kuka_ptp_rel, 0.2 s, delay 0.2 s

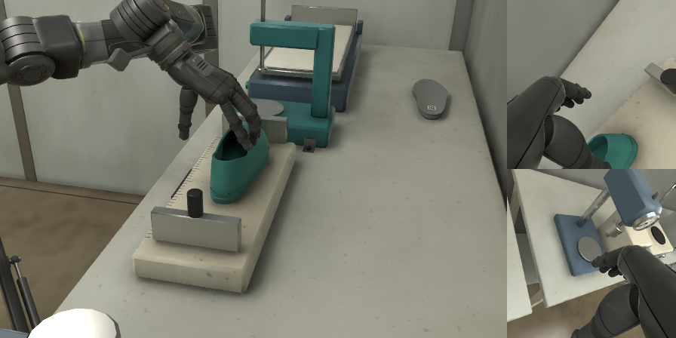R joints 133 10 -89 81 -92 91 -109, 512 35 339, 0 0 -100, 100 0 0, 96, tips 15 -12 123, 21 106 124, 4 106 125, -13 107 122, -28 104 102. L joints -29 88 60 135 62 -104 66, 364 442 178, -3 16 -99, -81 -58 -7, 96, tips 15 12 123, 21 -105 124, 4 -106 125, -13 -107 121, -28 -103 103. Torso joints 199. Camera 1129 34 580, -75 47 -47, 53 85 1

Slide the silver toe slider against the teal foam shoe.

R: PTP_REL {A1 -0.02, A2 -0.05, A3 -0.02, A4 0.01, A5 -0.01, A6 -0.01, A7 0.05}
L: PTP_REL {A1 -5.29, A2 9.10, A3 1.95, A4 -4.50, A5 2.30, A6 2.71, A7 1.66}
